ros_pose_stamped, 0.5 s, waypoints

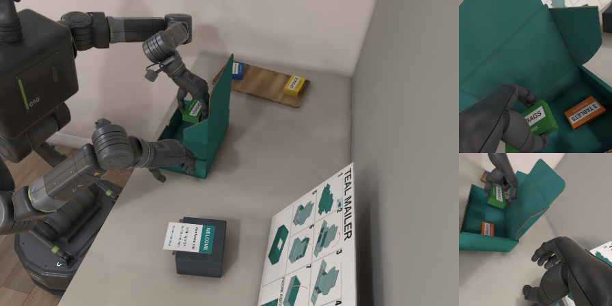R 590 -68 961, 7 15 -99, 41 90 17, 45, tips 15 17 124, 21 77 126, 4 76 125, -13 77 122, -28 80 109. L 496 196 921, 0 0 -100, -98 -18 0, 49, tips 15 -14 124, 24 -78 126, 7 -78 125, -11 -43 56, -22 -41 51. Base. Camera 978 -587 1674, -29 64 -71, 89 45 4
right_pose: {position: {x: 0.5899, y: -0.0676, z: 0.9607}, orientation: {x: 0.210, y: 0.974, z: 0.083, w: 0.018}}
right_gripper: {position: 0.0449}
right_thumb: {thumb_x: 0.0148, thumb_y: 0.0168, thumb_z: 0.1242}
right_index: {index_x: 0.0210, index_y: 0.0769, index_z: 0.1257}
right_middle: {middle_x: 0.0041, middle_y: 0.0765, middle_z: 0.1253}
right_ring: {ring_x: -0.0126, ring_y: 0.0769, ring_z: 0.1218}
right_little: {little_x: -0.0277, little_y: 0.0797, little_z: 0.1089}
left_pose: {position: {x: 0.4958, y: 0.1961, z: 0.9213}, orientation: {x: 0.768, y: -0.640, z: 0.000, w: 0.003}}
left_gripper: {position: 0.0491}
left_thumb: {thumb_x: 0.0150, thumb_y: -0.0142, thumb_z: 0.1245}
left_index: {index_x: 0.0237, index_y: -0.0781, index_z: 0.1257}
left_middle: {middle_x: 0.0066, middle_y: -0.0784, middle_z: 0.1255}
left_ring: {ring_x: -0.0105, ring_y: -0.0428, ring_z: 0.0557}
left_little: {little_x: -0.0218, little_y: -0.0414, little_z: 0.0511}
base: {forward: 0.0000, left: 0.0000, turn_left: 0.000}

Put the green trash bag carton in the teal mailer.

right_pose: {position: {x: 0.5900, y: -0.0676, z: 0.9606}, orientation: {x: 0.210, y: 0.974, z: 0.083, w: 0.019}}
right_thumb: {thumb_x: 0.0147, thumb_y: 0.0169, thumb_z: 0.1242}
right_index: {index_x: 0.0209, index_y: 0.0775, index_z: 0.1253}
right_middle: {middle_x: 0.0041, middle_y: 0.0767, middle_z: 0.1253}
right_little: {little_x: -0.0276, little_y: 0.0798, little_z: 0.1088}
left_pose: {position: {x: 0.4956, y: 0.1959, z: 0.8895}, orientation: {x: 0.768, y: -0.640, z: 0.000, w: 0.003}}
left_gripper: {position: 0.0344}
left_thumb: {thumb_x: 0.0166, thumb_y: -0.0270, thumb_z: 0.1226}
left_index: {index_x: 0.0227, index_y: -0.0720, index_z: 0.1245}
left_middle: {middle_x: 0.0064, middle_y: -0.0722, middle_z: 0.1242}
left_ring: {ring_x: -0.0107, ring_y: -0.0432, ring_z: 0.0552}
left_little: {little_x: -0.0210, little_y: -0.0404, little_z: 0.0519}
base: {forward: -0.0001, left: 0.0000, turn_left: 0.000}
